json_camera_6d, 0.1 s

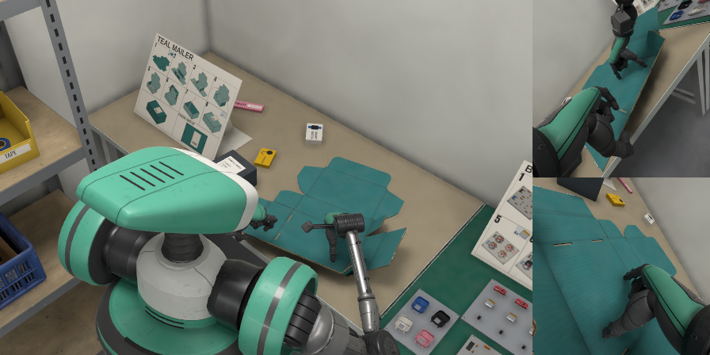R 183 184 1611, -1 72 69, -6 -69 72, 69, tips 15 -10 123, 15 104 124, 6 43 74, -10 40 66, -21 39 60. L -27 159 1545, 9 68 73, -91 35 -21, 27, tips 16 -17 106, 16 -76 107, 6 -43 74, -10 -40 66, -22 -39 60. Base. Camera 1269, 0 -72 -70
{"right": {"position": [0.183, 0.184, 1.611], "rotation": [-0.998, 0.033, -0.053, -0.061, -0.693, 0.718], "gripper": 0.069, "thumb": [0.015, -0.010, 0.123], "index": [0.015, 0.104, 0.124], "middle": [0.006, 0.043, 0.074], "ring": [-0.010, 0.040, 0.066], "little": [-0.021, 0.039, 0.060]}, "left": {"position": [-0.027, 0.159, 1.545], "rotation": [0.400, 0.643, -0.652, -0.912, 0.350, -0.214], "gripper": 0.027, "thumb": [0.016, -0.017, 0.106], "index": [0.016, -0.076, 0.107], "middle": [0.006, -0.043, 0.074], "ring": [-0.010, -0.040, 0.066], "little": [-0.022, -0.039, 0.060]}, "base": [0.000, 0.000, 0.000]}

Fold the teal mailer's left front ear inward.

{"right": {"position": [0.183, 0.190, 1.615], "rotation": [-0.998, 0.033, -0.053, -0.060, -0.693, 0.719], "gripper": 0.069, "thumb": [0.015, -0.011, 0.123], "index": [0.015, 0.104, 0.124], "middle": [0.006, 0.043, 0.074], "ring": [-0.010, 0.041, 0.066], "little": [-0.020, 0.039, 0.060]}, "left": {"position": [-0.033, 0.166, 1.545], "rotation": [0.393, 0.644, -0.656, -0.914, 0.348, -0.206], "gripper": 0.027, "thumb": [0.016, -0.017, 0.106], "index": [0.016, -0.076, 0.107], "middle": [0.006, -0.043, 0.074], "ring": [-0.010, -0.040, 0.066], "little": [-0.021, -0.039, 0.059]}, "base": [0.000, 0.000, 0.000]}
